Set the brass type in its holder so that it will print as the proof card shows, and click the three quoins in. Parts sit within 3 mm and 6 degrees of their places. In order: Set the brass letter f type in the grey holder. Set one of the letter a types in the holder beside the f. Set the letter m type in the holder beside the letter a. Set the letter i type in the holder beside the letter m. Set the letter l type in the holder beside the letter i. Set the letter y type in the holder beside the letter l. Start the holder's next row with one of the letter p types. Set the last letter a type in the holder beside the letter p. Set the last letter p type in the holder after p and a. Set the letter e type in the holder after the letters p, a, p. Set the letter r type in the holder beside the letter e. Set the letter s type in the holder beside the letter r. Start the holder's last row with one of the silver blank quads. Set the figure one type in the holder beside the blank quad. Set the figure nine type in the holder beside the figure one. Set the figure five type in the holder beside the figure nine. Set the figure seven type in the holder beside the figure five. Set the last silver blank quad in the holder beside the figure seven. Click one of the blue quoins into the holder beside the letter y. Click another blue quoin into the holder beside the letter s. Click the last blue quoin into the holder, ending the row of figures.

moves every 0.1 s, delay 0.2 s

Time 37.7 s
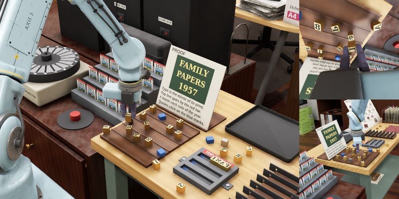C532 R491680512500600500401500513016e445563494

R548500471500475500500
R548500470499474499500
R549502469500474499500
R548503470500474500500
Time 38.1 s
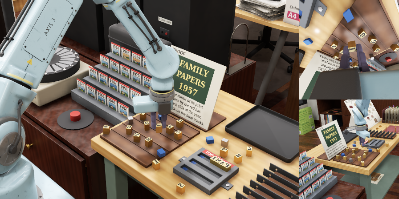C532 R512681499500600500404500473016e465563485

R546505471500475500500
R543506472500476499500
R534506478500482499500
R524506485500487500500
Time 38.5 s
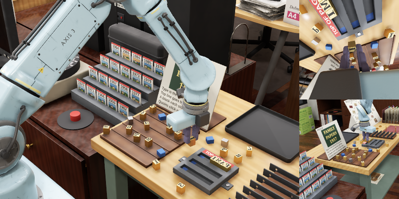C532 R532683487500600500421500439016e482567474

R512504493500493500500
hold
R500500500
hold
